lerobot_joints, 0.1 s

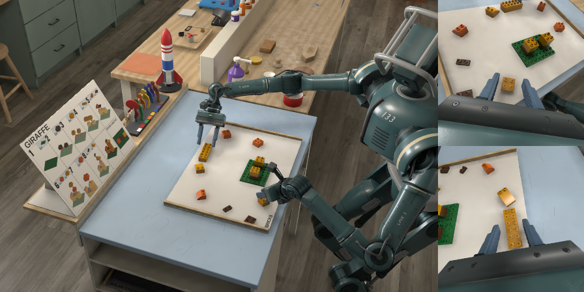R joints 72 30 -66 32 -69 72 -79, 665 -253 59, 24 64 -73, 94 -34 1, 48. L joints 34 31 -38 109 -119 70 -18, 481 49 66, 31 -65 -70, -90 -43 0, 48. Torso joints 307. Base. Camera 785 1240 1221, -9 -78 -62, -99 10 2
{"right_j1.pos": 72.2, "right_j2.pos": 30.0, "right_j3.pos": -65.7, "right_j4.pos": 32.5, "right_j5.pos": -69.0, "right_j6.pos": 72.3, "right_j7.pos": -78.5, "right_grip.pos": 44, "left_j1.pos": 33.7, "left_j2.pos": 31.0, "left_j3.pos": -38.2, "left_j4.pos": 109.1, "left_j5.pos": -118.6, "left_j6.pos": 69.5, "left_j7.pos": -17.6, "left_grip.pos": 44, "t1.pos": 307.1, "forward.pos": 0.0, "left.pos": 0.0, "turn_left.pos": 0.0}

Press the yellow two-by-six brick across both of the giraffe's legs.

{"right_j1.pos": 71.8, "right_j2.pos": 29.5, "right_j3.pos": -65.7, "right_j4.pos": 32.0, "right_j5.pos": -69.1, "right_j6.pos": 71.9, "right_j7.pos": -78.8, "right_grip.pos": 44, "left_j1.pos": 33.7, "left_j2.pos": 31.0, "left_j3.pos": -38.2, "left_j4.pos": 109.0, "left_j5.pos": -118.6, "left_j6.pos": 69.5, "left_j7.pos": -17.6, "left_grip.pos": 44, "t1.pos": 307.0, "forward.pos": -0.1, "left.pos": -0.1, "turn_left.pos": 0.0}
